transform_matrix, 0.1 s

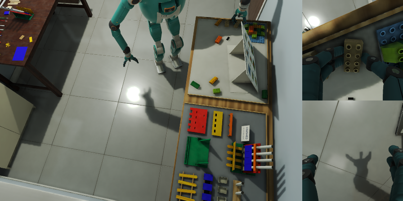R 73 -418 340, 0 -1 -100, 1 100 -1, 126, tips 0 -75 146, 12 74 147, -12 74 147. L 353 517 809, 1 0 -100, 80 60 1, 29, tips 0 23 146, 12 -22 147, -12 -23 147. Base. Camera 1446 -428 2304, -41 4 -91, 31 95 -10
right matrix: -1.000 0.006 0.000 0.073 0.006 1.000 -0.006 -0.418 0.000 -0.006 -1.000 0.340; gripper: 0.126; thumb: 0.000 -0.075 0.146; index: 0.012 0.074 0.147; middle: -0.012 0.074 0.147
left matrix: -0.599 0.801 0.009 0.353 0.801 0.599 0.004 0.517 -0.002 0.010 -1.000 0.809; gripper: 0.029; thumb: 0.000 0.023 0.146; index: 0.012 -0.022 0.147; middle: -0.012 -0.023 0.147
base: 0.000 0.000 0.000

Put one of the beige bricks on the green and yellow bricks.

right matrix: -1.000 0.006 0.000 0.073 0.006 1.000 -0.006 -0.419 0.000 -0.006 -1.000 0.340
left matrix: -0.599 0.801 0.009 0.353 0.801 0.599 0.004 0.517 -0.002 0.009 -1.000 0.807; gripper: 0.011; thumb: 0.000 -0.007 0.131; index: 0.012 0.001 0.138; middle: -0.012 -0.001 0.138
